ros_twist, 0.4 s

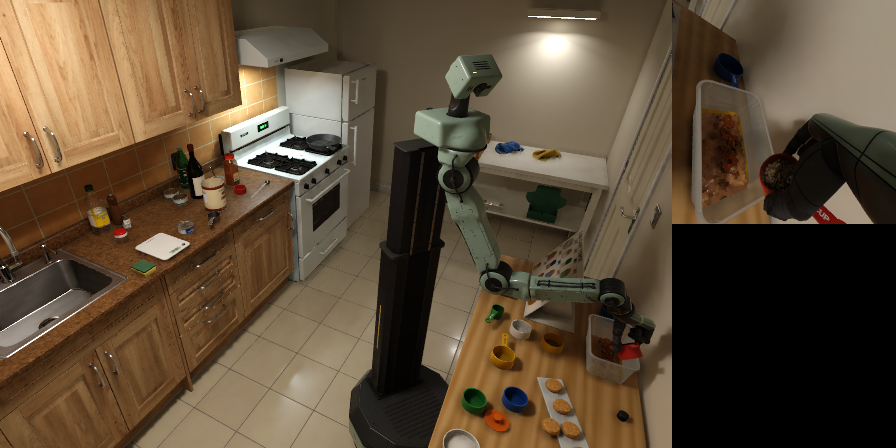R 565 432 1027, 25 -4 -97, 17 98 1, 40, tips 19 14 149, 20 93 150, 8 54 76, -14 51 68. Base. Camera 1057 -873 2085, -78 35 -52, 40 92 1

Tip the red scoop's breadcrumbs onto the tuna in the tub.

twist: {linear: {x: -0.016, y: 0.002, z: -0.010}, angular: {x: -0.11, y: -0.60, z: -0.01}}
gripper: {position: 0.025}
thumb: {thumb_x: 0.000, thumb_y: 0.000, thumb_z: 0.000}
index: {index_x: 0.000, index_y: 0.000, index_z: 0.000}
middle: {middle_x: 0.000, middle_y: 0.000, middle_z: 0.000}
ring: {ring_x: 0.000, ring_y: 0.000, ring_z: 0.000}
cmd_vel: {linear: {x: 0.000, y: 0.000}, angular: {z: 0.000}}
